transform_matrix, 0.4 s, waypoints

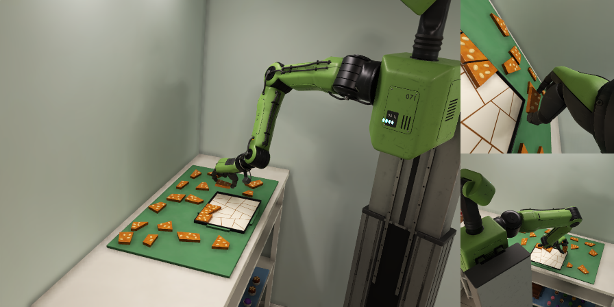R 112 -606 924, -35 -36 -86, 44 -88 19, 34, tips 14 12 124, 15 79 125, 6 44 67, -10 41 60. Base. Camera 1195 436 1618, -68 -64 -36, -70 71 7
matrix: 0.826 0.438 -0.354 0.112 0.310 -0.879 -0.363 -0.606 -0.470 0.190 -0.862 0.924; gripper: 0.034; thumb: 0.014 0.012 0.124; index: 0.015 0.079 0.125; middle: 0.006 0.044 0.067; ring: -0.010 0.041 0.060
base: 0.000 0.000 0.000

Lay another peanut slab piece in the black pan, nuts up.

matrix: 0.847 0.409 -0.340 0.113 0.306 -0.897 -0.317 -0.604 -0.435 0.165 -0.885 0.909; gripper: 0.019; thumb: 0.015 0.017 0.124; index: 0.016 0.075 0.125; ring: -0.010 0.041 0.059
